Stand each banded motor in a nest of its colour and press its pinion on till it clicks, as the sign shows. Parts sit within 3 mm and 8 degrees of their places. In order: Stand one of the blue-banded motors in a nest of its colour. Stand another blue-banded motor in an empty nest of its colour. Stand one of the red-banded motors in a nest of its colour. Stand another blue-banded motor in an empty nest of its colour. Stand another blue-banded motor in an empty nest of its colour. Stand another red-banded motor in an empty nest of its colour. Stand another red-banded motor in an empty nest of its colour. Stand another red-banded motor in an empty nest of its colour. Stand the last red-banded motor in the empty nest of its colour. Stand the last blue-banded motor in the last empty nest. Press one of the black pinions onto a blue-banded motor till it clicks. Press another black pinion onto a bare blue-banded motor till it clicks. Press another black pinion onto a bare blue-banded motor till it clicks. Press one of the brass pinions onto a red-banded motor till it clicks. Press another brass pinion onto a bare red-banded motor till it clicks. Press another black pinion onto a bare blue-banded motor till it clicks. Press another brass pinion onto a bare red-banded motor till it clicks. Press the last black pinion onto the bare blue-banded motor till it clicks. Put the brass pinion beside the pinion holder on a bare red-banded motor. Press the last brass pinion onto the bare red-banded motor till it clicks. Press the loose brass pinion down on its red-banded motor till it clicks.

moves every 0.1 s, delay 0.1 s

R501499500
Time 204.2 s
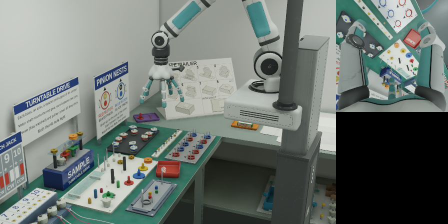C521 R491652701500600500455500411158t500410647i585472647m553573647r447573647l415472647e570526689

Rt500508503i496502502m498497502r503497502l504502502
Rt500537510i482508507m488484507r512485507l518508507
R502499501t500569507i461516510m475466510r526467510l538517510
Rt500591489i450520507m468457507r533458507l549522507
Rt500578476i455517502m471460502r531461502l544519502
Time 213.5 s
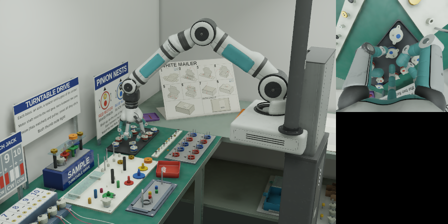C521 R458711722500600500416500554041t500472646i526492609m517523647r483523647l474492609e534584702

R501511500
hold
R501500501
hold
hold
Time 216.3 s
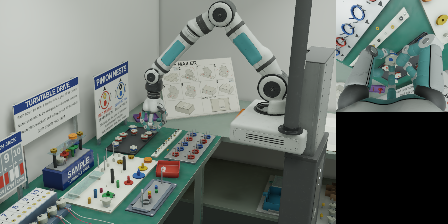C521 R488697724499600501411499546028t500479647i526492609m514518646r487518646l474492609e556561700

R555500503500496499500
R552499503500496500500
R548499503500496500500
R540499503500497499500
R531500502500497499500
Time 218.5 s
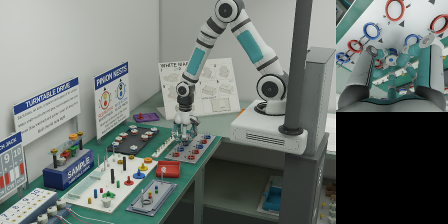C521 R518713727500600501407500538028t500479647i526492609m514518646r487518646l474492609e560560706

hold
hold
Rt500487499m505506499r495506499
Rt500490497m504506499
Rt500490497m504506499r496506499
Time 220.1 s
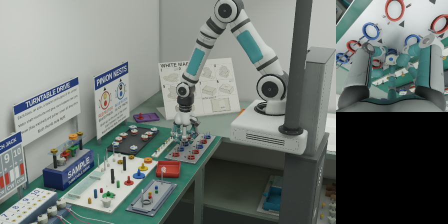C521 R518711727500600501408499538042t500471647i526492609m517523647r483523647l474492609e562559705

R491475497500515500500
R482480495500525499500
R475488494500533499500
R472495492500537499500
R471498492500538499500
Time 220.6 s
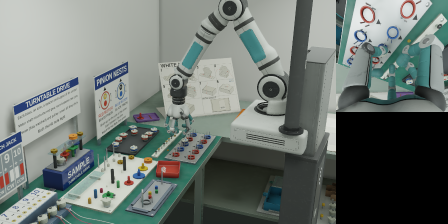C521 R508703724501600501436500577042t500471647i526492609m517523647r483523647l474492609e562558701

R472499492500539499500
R471499492499539499500
R471499492499539499500
R471499492499539499500
R472499492499539499500
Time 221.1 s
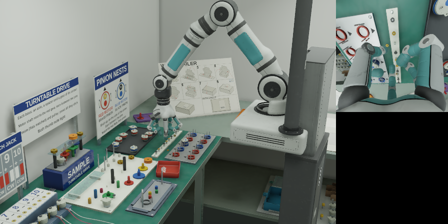C521 R492703719504600498502502600042t500471647i526492609m517523647r483523647l474492609e553563700

R472499492499539500500
R472499492499539500500
R471499492498539500500
R471499492498539500500
R472499492498539500500
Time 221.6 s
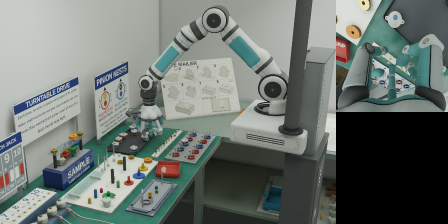C521 R476703714503600493568503574042t500471647i526492609m517523647r483523647l474492609e545570699

R472499492498539500500
R472500493499538501500
R475504493499533501500
R479509494499526501500
R488511497499516501500
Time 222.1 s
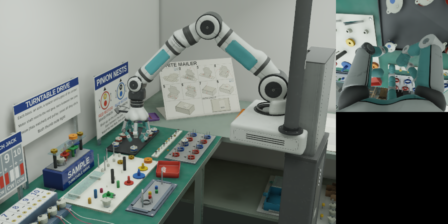C521 R461705710497600491598505520042t500471647i526492609m517523647r483523647l474492609e539576698

R497509499500507501500
R501504500500502501500
hold
R501500501500500500500
hold
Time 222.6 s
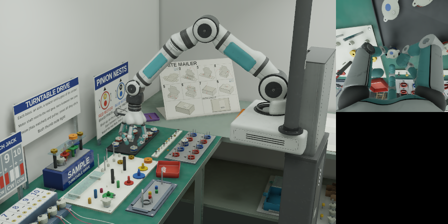C521 R460708710496599491599505513042t500471647i526492609m517523647r483523647l474492609e538578698

hold
R502498500
hold
hold
R501507500
R502514499
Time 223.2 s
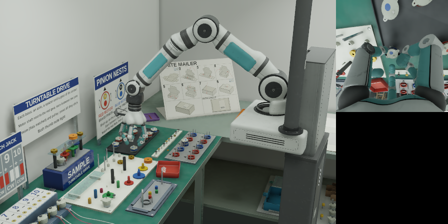C521 R460708710496599491599505513042t500471647i526492609m517523647r483523647l474492609e537579698

R502516499
R501512500
R501507500
hold
hold
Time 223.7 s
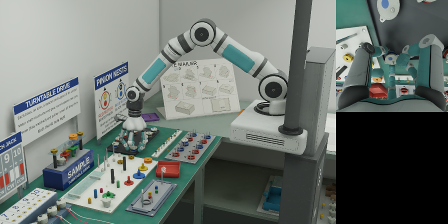C521 R460715709496599491599505513041t500471647i526492609m517523647r483523647l474492609e535582699

R502495500
R501490500m500501500
R500484501
R500482501
R499487502m500499500
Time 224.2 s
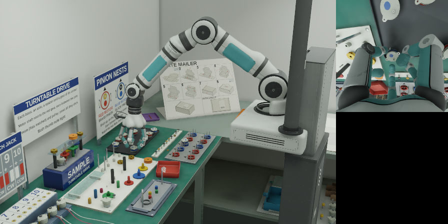C521 R460709710496599491599505513042t500471647i526492609m517524647r483523647l474492609e537579698

R498492503
hold
hold
R501499500
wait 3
R503507499
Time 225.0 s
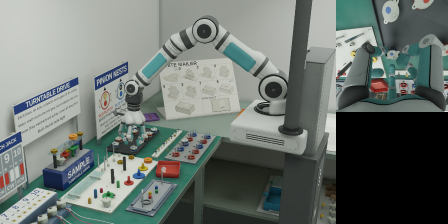C521 R459708710496599491599505513041t500471647i526492609m517523647r483523647l474492609e537579698

R504514498m500501500
R503516499
R502513500
R502507500
hold
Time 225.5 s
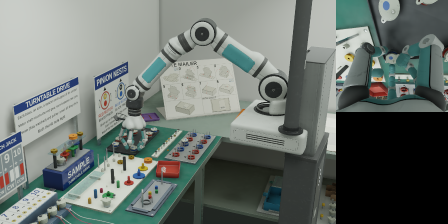C521 R460714710496599491599505513042t500471647i526492609m517523647r483523647l474492609e535582699

R501499500
hold
Rt500508500m496495500r503495500
Rm496493500
Rt500507500m496493500
Rr502498500
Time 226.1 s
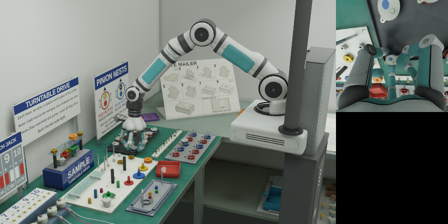C521 R460715709496599491599505513031t500478647i526492609m514519647r486520647l474492609e535582699

Rt500503499m498497499
Rt500505499m497496498r502498499
Rt500506498m497496497
Rt500507497r503497498
Rt500507496m498497497r503496498
Rt500508496m498496496r503495498
hold
